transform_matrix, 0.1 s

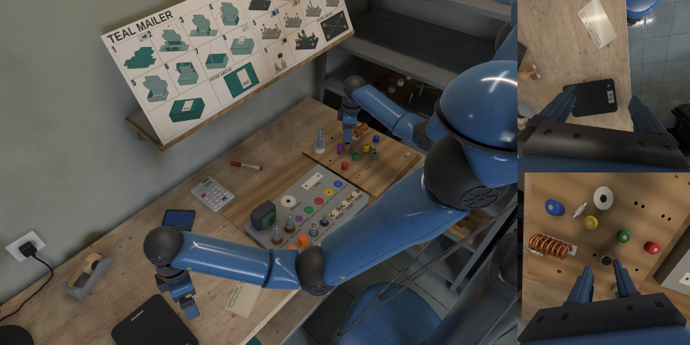R 498 -366 919, 0 0 -100, -37 93 0, 39. L 500 495 1046, 0 0 -100, -86 50 0, 94. Base. Camera 85 670 1880, 44 -52 -73, -80 -59 -7
right matrix: -0.928 -0.372 0.000 0.498 -0.372 0.928 -0.001 -0.366 0.001 -0.001 -1.000 0.919; gripper: 0.039
left matrix: -0.503 -0.864 -0.004 0.500 -0.864 0.503 0.000 0.495 0.002 0.003 -1.000 1.046; gripper: 0.094
base: 0.000 0.000 0.000

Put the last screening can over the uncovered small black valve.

right matrix: -0.871 -0.492 0.000 0.490 -0.492 0.871 -0.001 -0.362 0.001 -0.001 -1.000 0.911
left matrix: -0.503 -0.864 -0.004 0.501 -0.864 0.503 0.000 0.495 0.002 0.004 -1.000 1.046
